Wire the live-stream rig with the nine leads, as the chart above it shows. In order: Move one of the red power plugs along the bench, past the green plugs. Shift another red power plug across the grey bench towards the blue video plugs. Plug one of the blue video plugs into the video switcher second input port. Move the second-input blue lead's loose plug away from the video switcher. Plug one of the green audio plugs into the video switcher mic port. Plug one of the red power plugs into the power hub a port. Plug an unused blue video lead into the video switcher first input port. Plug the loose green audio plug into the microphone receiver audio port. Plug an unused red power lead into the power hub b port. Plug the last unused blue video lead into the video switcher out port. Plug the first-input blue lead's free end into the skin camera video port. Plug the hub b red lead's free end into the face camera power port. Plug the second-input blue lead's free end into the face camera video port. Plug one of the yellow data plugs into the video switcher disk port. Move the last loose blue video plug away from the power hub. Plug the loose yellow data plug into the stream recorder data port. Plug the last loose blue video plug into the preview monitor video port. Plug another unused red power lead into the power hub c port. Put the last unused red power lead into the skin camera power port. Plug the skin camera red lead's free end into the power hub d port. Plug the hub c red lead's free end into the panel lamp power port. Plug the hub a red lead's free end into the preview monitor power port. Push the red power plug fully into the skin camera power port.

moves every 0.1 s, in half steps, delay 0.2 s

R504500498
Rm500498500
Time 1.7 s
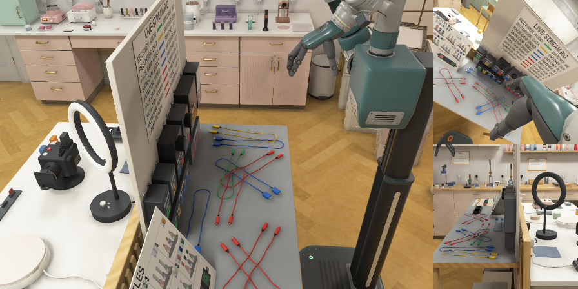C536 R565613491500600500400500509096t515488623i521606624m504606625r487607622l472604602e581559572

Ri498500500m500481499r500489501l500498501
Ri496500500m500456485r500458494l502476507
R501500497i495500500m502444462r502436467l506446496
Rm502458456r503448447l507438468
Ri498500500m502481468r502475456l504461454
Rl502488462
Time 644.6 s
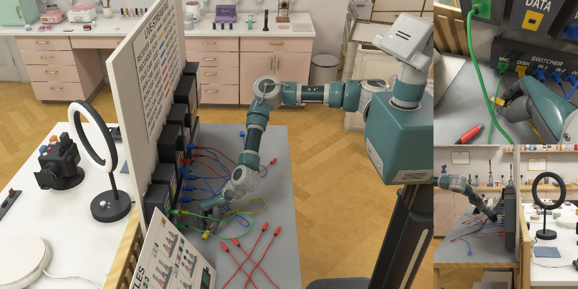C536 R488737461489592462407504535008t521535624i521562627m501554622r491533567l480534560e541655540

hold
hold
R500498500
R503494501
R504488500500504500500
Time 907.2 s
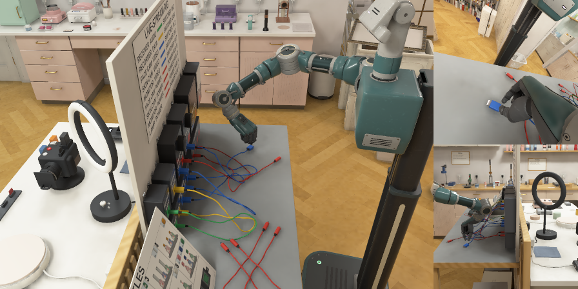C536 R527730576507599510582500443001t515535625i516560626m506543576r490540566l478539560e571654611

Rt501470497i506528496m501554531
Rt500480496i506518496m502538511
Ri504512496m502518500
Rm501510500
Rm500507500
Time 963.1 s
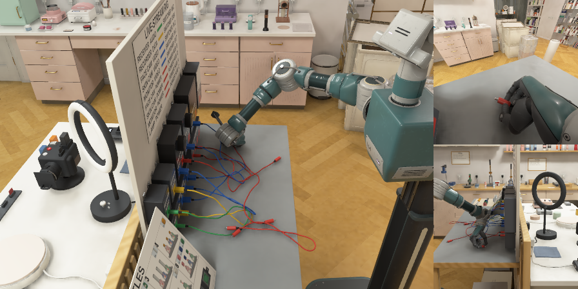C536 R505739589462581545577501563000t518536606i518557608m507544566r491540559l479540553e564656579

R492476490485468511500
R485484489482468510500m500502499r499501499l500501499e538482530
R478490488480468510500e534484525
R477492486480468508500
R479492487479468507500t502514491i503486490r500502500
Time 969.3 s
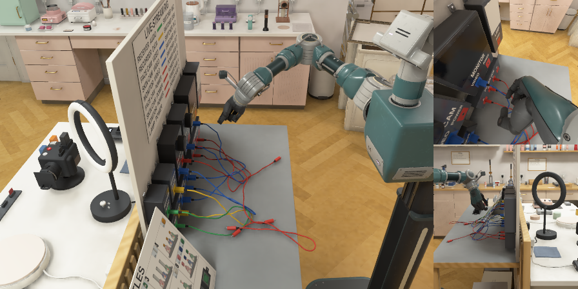C536 R497690549442578475508536593010t517529606i518565608m507543574r490541565l479539559e583635592

R527500393513500499500e428476437
R527500393512500497500
R525498394512500497500
R525498394512500497500
R527500393512498497500e440462393
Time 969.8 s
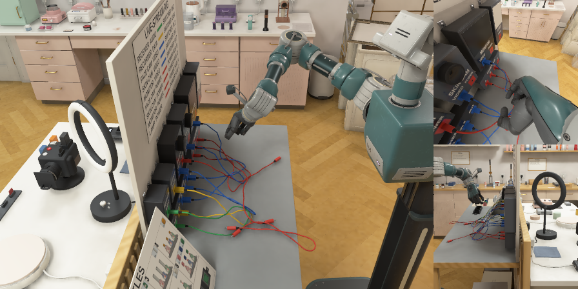C536 R504688522444581484508525597010t517529606i518565608m507543574r490541565l479539559e563627575

R528506395512498497500e451442377
R527514398513500499500e461444369
R524538408510500498500e465478374
R520558418510500498500
R519572427510500498500
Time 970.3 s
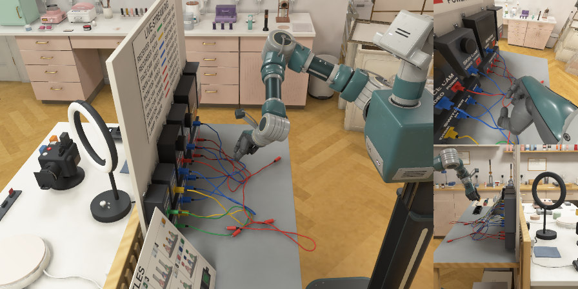C536 R511690495445583494509513599010t517529606i518565608m507543574r490541565l479539559e548617545

R518576430508500499500
R519578431508498499500
R517580432508498499500
R515578437506500500500e488592434
R510576446504500498500e491614458
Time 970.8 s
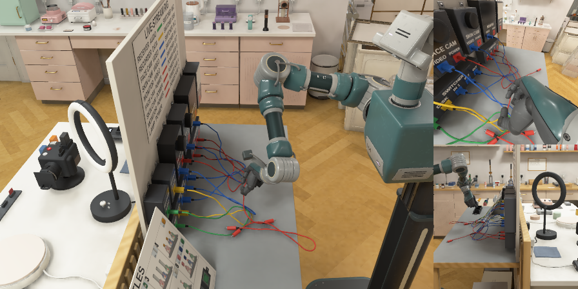C536 R516708476446584501509504600010t517529606i518565608m507543574r490541565l479539559e541627517

R500570468504500498500
R492556486
R494530496e501562513
Re500550520
hold
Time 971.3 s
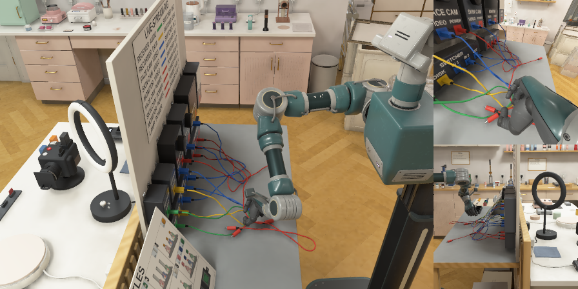C536 R516727464447585505509499600010t517529606i518565608m507543574r490541565l479539559e539648505

hold
R500498496500508500500t501499500i500501500e502520499
R499500492500518500500e506542498
R498502490500526500500t500499500e508548488
R499502487500528500500e507524475
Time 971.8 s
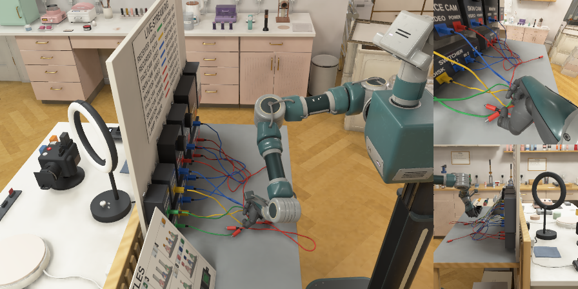C536 R516729464447585506511500599011t517529606i518565608m507543574r490541565l479539559e539656508

R499500487500528500500e506506472
R500498489501526502500e505498470
R499500492501522502500e505498476
R500500494500516500500e504496483
R501500497500510500500
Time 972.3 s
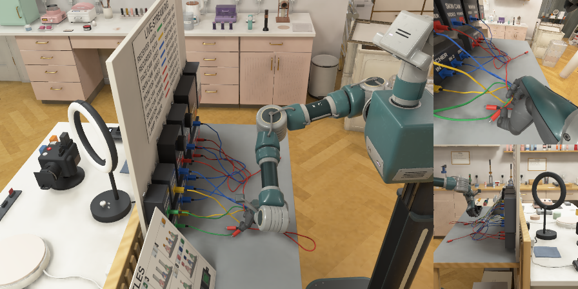C536 R515729462450585519535500594012t517528606i518566608m507543574r490541565l479539559e541662502

hold
hold
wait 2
R500500500
R501500502
hold
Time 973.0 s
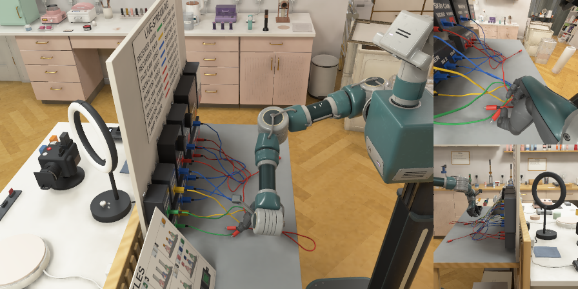C536 R515729461452585523542500591012t517528606i518566608m507543574r490541565l479539559e541662499

hold
R502500499
hold
R498500501500502500500t500499500i499502499
R493502503500506500500
R491504504i500501500
hold
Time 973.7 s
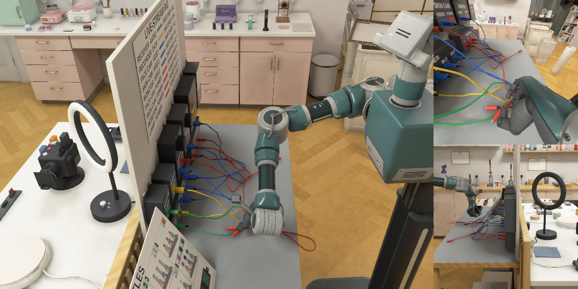C536 R515730461452585523542500591012t517528606i518566608m507543574r490541565l479539559e541662500

hold
R502498499498502501500
hold
R502500499500500500500
R494508502500504500500
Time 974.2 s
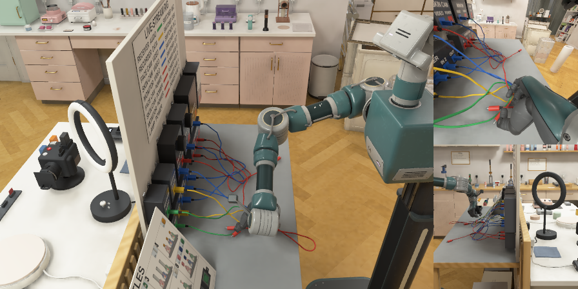C536 R513730462453585524545500589014t517527606i518567608m507543574r490541565l479539559e542662499

R480524508500512500500e507530491
R470538510500518500500e513548484
R470548510500516500500e517550484
R482546508501512502500e518548482
R494538502e516540487
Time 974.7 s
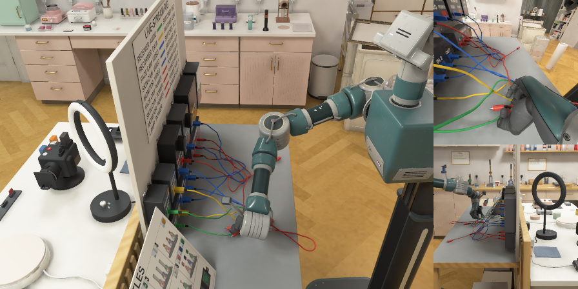C536 R509735463455585528552500585014t517527606i518567608m507543574r490541565l479539559e543667498

R501524502e510526494
R503512501i499501500r500499501e506514498
Rm499500503
Ri499502501
hold
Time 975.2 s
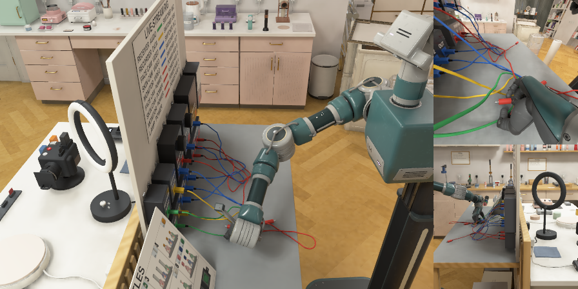C536 R506742465456585530557500582013t517527606i518566607m507543572r490540566l479539559e546675496

R504510498i499503501m500501504
Ri499503501
hold
Rm500501505
Rr500501500
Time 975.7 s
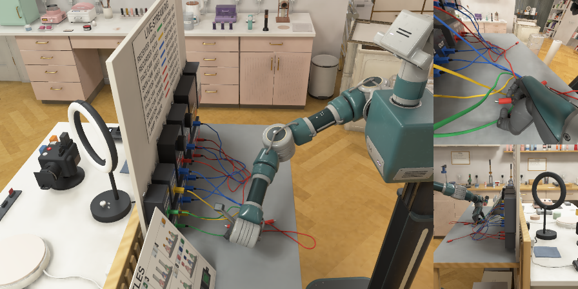C536 R506742465457585530557500582013t517527606i517567607m506543572r490540566l479539559e546675496

Rm499501505
hold
Ri499502501r499500500
Ri499502502
Rm500502505
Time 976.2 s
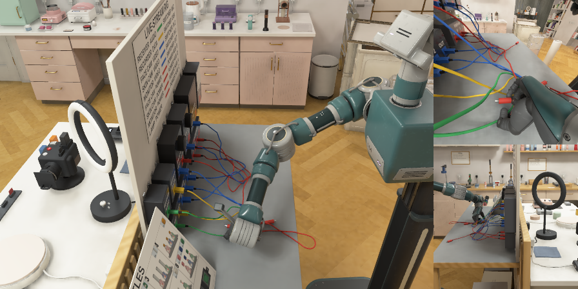C536 R506742465457585530557500582014t517527606i517568607m506543573r490541566l479539559e546675496

hold
Rm500502506
hold
Rr501500500
Ri499501500
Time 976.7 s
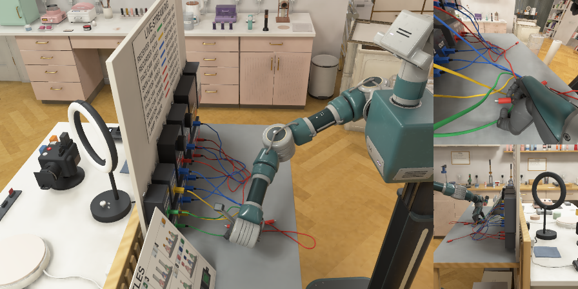C536 R506742465457585530557500582014t517527606i517568608m506544574r489540566l479539559e546675496

R504508500t500504500i500495500m500500501
R506504504503500507500t501505500m500500499
R507502506506500508500i501495500
R507502506505500507500t500502500i501495500m500500499
Rt500501500i501495500
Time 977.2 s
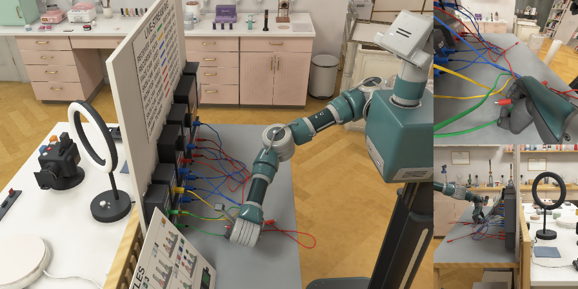C536 R506742465456584531557500582010t517529606i517564608m506544575r490540566l479539559e546675496

Rt500501500i501495500
R503502501t500501499i500496498
Rt501514493i502486491m500500498r500501499l500501498
Rt503524486i505477484m500500497r500500497l500500497
Rt504528482i505475481m500500497l501500497
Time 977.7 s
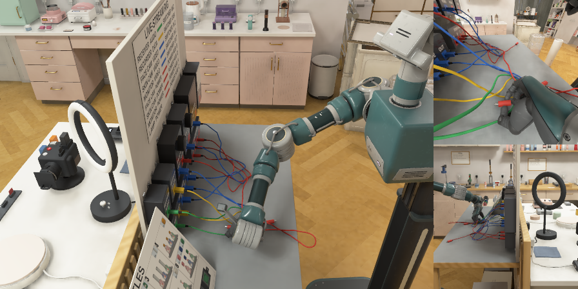C536 R507742466454583532557500582005t517531607i519559608m506544574r490540565l479539559e546676496

Ri504477483m500500497r500500497l501501497
Rm500500497r500500497l501501498
Rt506526483i505477484m500500497l500500498
R502500499t506526482i505476483m500500497r500500497l500500498
R502496499
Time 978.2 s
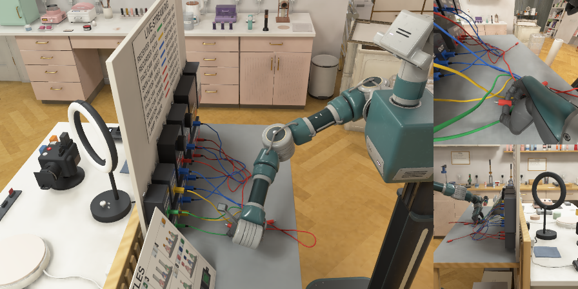C536 R507742466454582532557500582000t516535605i519556606m506544570r490540561l479540555e546676496

R502490499t506527480i506475481m500500497r500501497l500501498
R502480499m500500497l500501498
R502464499t505523484i505478485m500500497r499501498
R502462499t503519488i504481489m500500497r499501497l500501498
R502476499t502515491i503485492m500500497
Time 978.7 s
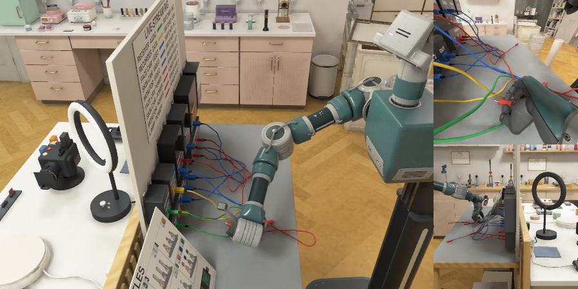C536 R507740466453582532557500582000t517536606i519556607m506544565r491541558l479540552e545673497

Rt502514492i503486492m500501498r500501499l500501499
Rr500502500
hold
R503490501
R504466505498498501500
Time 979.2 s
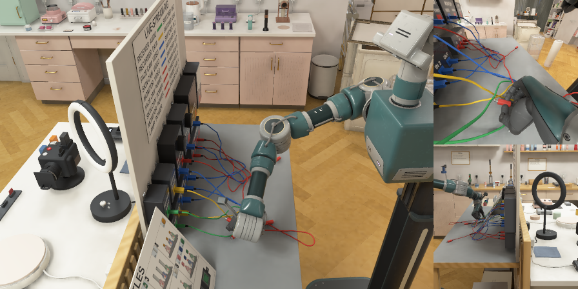C536 R507735466453582532557500582001t517535607i519556608m506545562r490542555l478542550e543668497

R506444519497496503500
R509430542492490506500t502515491m500500501e475424569
R513424562488486507500t502517489i503484490e477398592
R515422574486484508500t503520487i504481488
R514422576487484505500t503523485i504479486e503378592
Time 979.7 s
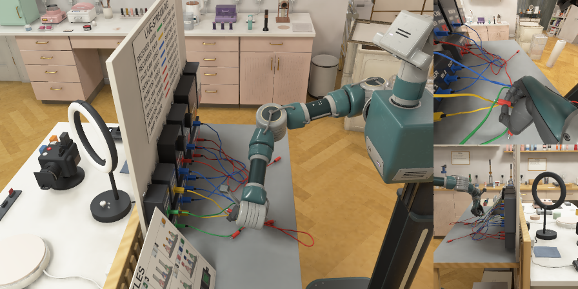C536 R507727468451582530555502584001t517535607i519556608m506545562r490543556l478542550e540658505

R507420575488484503500t504525482i505477483e515384589
R499418570490486502500t504527480i505475480e522424599
R492420568492486501500i506475480
R482422570492486501500t504525482i505477483
R477428575491486499500t503521486i504480486m500501499r500501499
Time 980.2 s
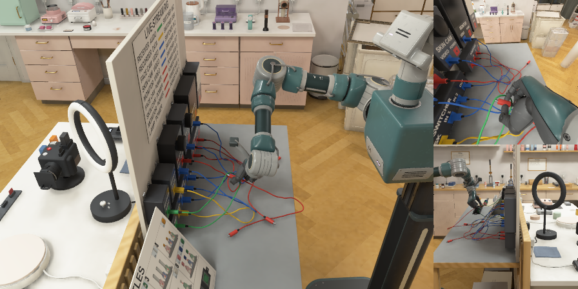C536 R509704489443582510540516590000t517535607i519556608m506545562r490543556l478542550e541631532

R475444582490484498500t502517490i503483490m500501498l500501499
R473468591490482498500t502514492i503486492m500501499
R470490599488480498500
R469498604488480498500m500499501l500499501
R472508600488480498500
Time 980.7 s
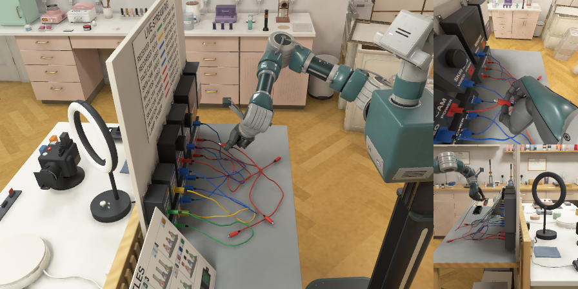C536 R503688510444583494526524593001t517535607i519556608m506546561r490544555l478543550e553622559

R470526590491480499500t502516490i503485491r500499501
R465544573493484499500m500500501e541530548
R452552546496490500500t503519488i504483488e508524514
R444546521t503522486i504480486
R446530505500500500500t503524484i505478484l501500500
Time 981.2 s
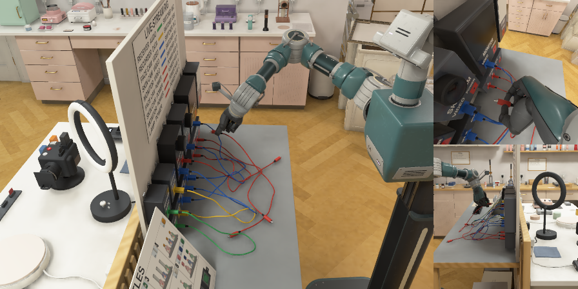C536 R493693535448582476510533594001t517534607i519556608m506545562r490543555l478542550e569629581

R460514502t504527481i506476482
R480502500i506476481
Rt503523484i505479485m500500499r499501499
R504498498t502519488i504483488m500501498r499501498l500501499
Rt502515492i503486492
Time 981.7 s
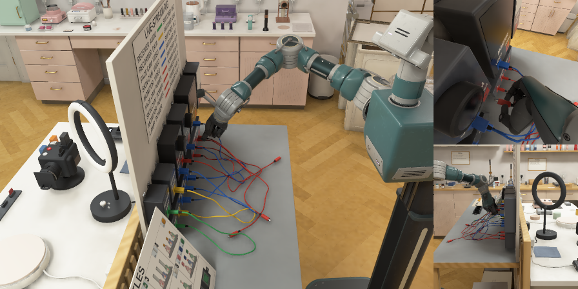C536 R481701538449582475508534594001t518535607i519555608m506545563r490543556l478542551e564632578

Rm500500499r500500499
Rm500499501r500500501l500500501
R502498495
hold
hold
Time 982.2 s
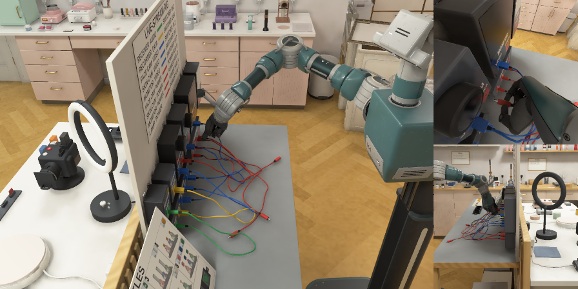C536 R481701538448582475508534594001t518534607i519555608m506545561r490544554l478543550e564632578

hold
R493508503501512491500
R483516505499522483500
R477512501498516486500
R478502500
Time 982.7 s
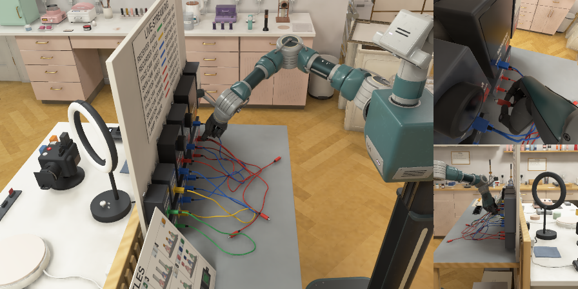C536 R481701538449583476512534593001t517534607i519555608m506545562r490544555l477543551e563632576

R486498502
R492498501
R495494498
R497492497
R497492497t502517490i503485490m500500501l501499500
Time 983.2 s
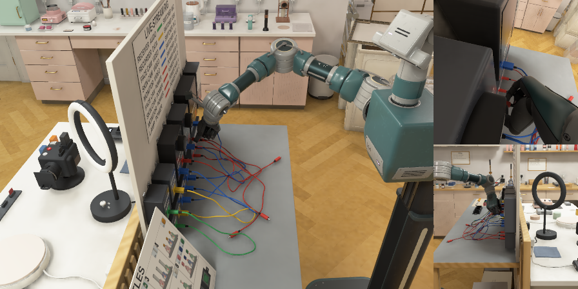C536 R475703539453586479521534592001t517534607i519555608m506545562r490544555l477543551e558633571

R497492497t502520488i504483488r500499500
R497490497t503522486i504480486
R497490499501500502500t504524483i505478483
R492492497501502508500t505527481i506476481
R488494496504504514500t505529478i506474478
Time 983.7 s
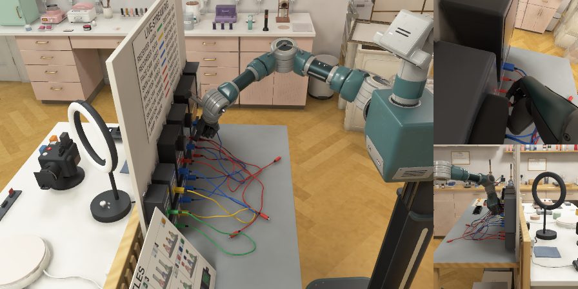C536 R475702539453586479521534592001t516535607i519555608m506545563r490543556l478542551e558633571

R490494496
R492494497500502506500t506528479
hold
R494492496501500502500
hold
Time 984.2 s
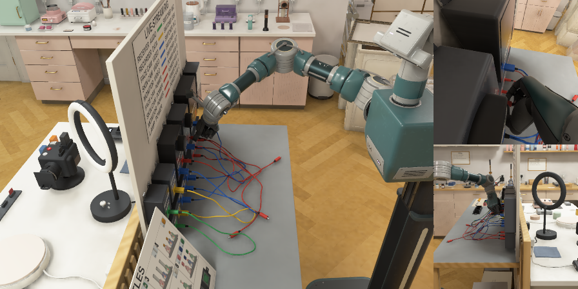C536 R474701539448584481521533592000t515536606i519556608m506545563r490543556l478542551e558633571

hold
R490494496501502508500
R482494494504504516500
R480492493504504516500
R477492492503502512500
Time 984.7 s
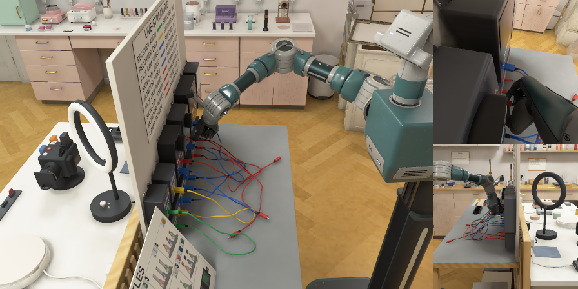C536 R474701539447583482522534592000t515536606i519557608m506545563r490543556l478542551e557633570

R475492493501500508500
R473490492
R474490494
Rt511524483
hold
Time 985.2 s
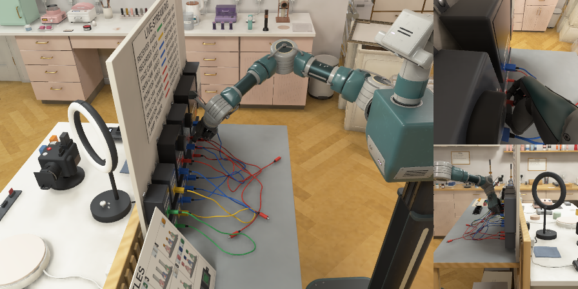C536 R472701539440579486522533592000t511539604i518558608m506545563r490543556l478542551e556634569

hold
R478494494
R476498495
R474498496
R472498496
hold
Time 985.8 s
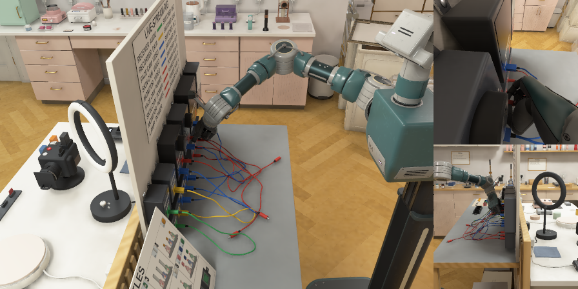C536 R471701539440578486522533592000t510539604i518559608m506545563r490543556l478542551e556634569

R472496496
hold
hold
R476496495
hold
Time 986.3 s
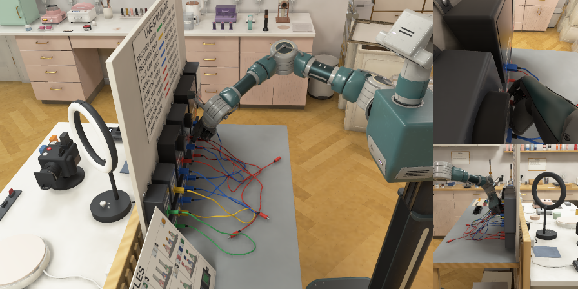C536 R470702539440578486522533592000t510539603i519558607m506545563r490543556l478542551e556634568

hold
hold
hold
hold
hold
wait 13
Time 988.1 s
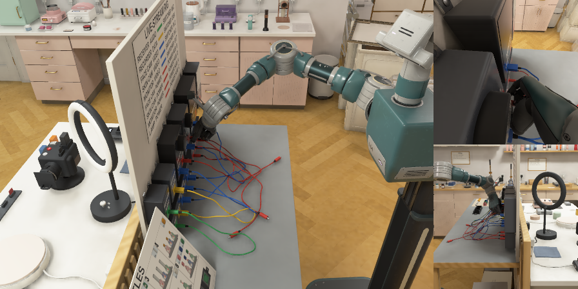C536 R470702539440578486522533592000t510539603i519558607m506545563r490543556l478542551e556634568

hold
hold
hold
hold
hold
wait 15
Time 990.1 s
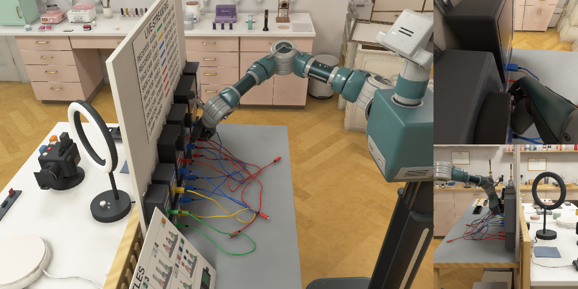C536 R470702539440578486522533592000t510539603i519558607m506545563r490543556l478542551e556634568

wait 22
R491496495t511523485i506472480
R503498497t510516491i504479487m500499502r500499502l501499501
R503498497t508503499i501494496m500499506r500498507l501499503
R505494496t506492503i499506500m500497509r500498506l501498507e503492501
R515470494t506490503i498508500m500499507l500499505
R533448491t505490503i498508500m500500505r500500503
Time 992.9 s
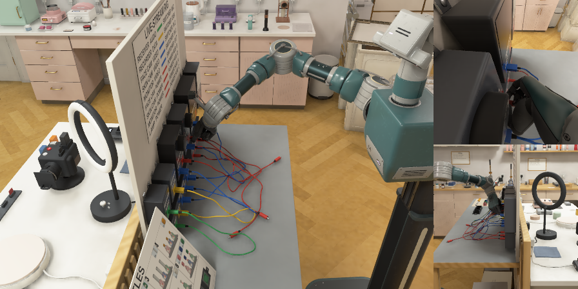C536 R471702539439578485521534592000t512537604i519558607m506544566r490541559l478540553e557634570

R564436487500498500500t502495501i499505500m500501505l500500502
R583440476502494499500t501499500i500501500m500501503r500500502
R575460447506484500500t499501499i500498500r500500502
R561482416512474497500r500500502l501500501
R549496399514470496500l501500501e477478466
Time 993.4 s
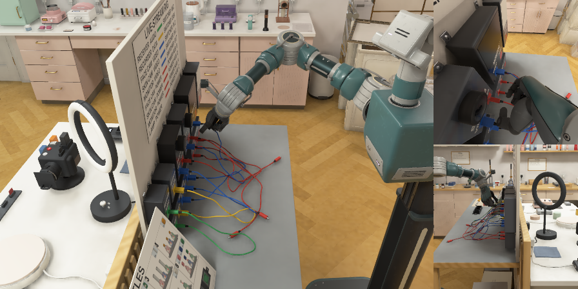C536 R484689535440578484518533593012t518528607i517567608m506543575r490541564l478539558e563628575

R546498397514468498500e472478460
R548498398514466498500l500500501e471480456
R549500399513466499500e469486452
R548502398513468499500e467484440
R547508398513468501500
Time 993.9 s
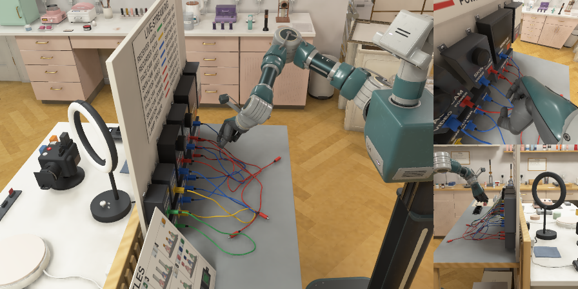C536 R498688509447582478491520597011t517529606i517565608m506544575r490541566l479539559e558622567

R543530406512470502500
R539554417512474502500
R534572425510476502500
R532580430508476503500
R531584433508478503500
